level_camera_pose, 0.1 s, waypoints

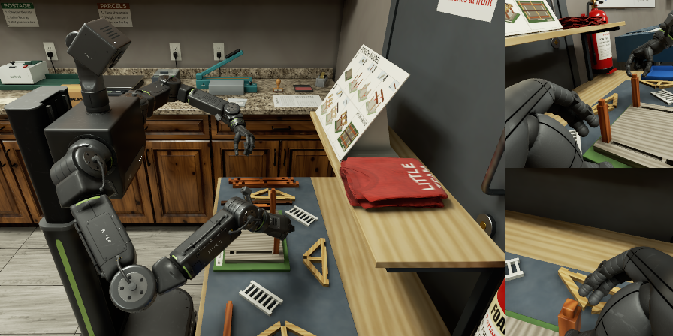R 76 661 797, 3 82 58, 100 0 -6, 33, tips 12 17 104, 20 63 106, 5 62 105, -8 34 56, -18 33 50. L -39 605 1174, -13 76 -64, -77 32 54, 34, tips 12 -16 104, 20 -63 105, 5 -63 105, -8 -33 55, -18 -33 50. Base. Camera 812, 0 50 87, 100 0 0
R519665449503582558600500494033t500500500i500500500m500500500r500500500l500500500 L490651544487576436423532554034t500500500i500500500m500500500r500500500l500500500 B500500500

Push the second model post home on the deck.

R519667451504582558600499494033m499501500 L490651543487576436423533555035t500501501
